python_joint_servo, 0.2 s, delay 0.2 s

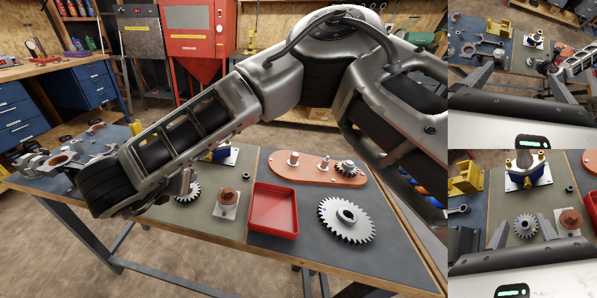R joints 110 -8 -110 103 -113 94 131, 431 46 94, 71 -24 -66, -33 -95 0, 56. L joints 27 81 38 136 -66 90 31, 299 259 327, 67 -43 -61, -47 -88 10, 110. Torso joints 350. Base. Head -9 37. Camera 126 -13 394, 79 -12 -60, -15 -99 0
right.servo_j([1.925, -0.142, -1.929, 1.795, -1.971, 1.637, 2.282])
right.gripper.move(0.056)
left.servo_j([0.463, 1.411, 0.657, 2.375, -1.149, 1.567, 0.541])
left.gripper.move(0.110)
torso.move(0.350)
base.move(0.000, 0.000, 0.000)
head.move(-0.152, 0.648)

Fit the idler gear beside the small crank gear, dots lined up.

right.servo_j([1.902, -0.141, -1.955, 1.778, -1.997, 1.616, 2.282])
left.servo_j([0.462, 1.412, 0.655, 2.374, -1.150, 1.565, 0.540])
head.move(-0.149, 0.649)
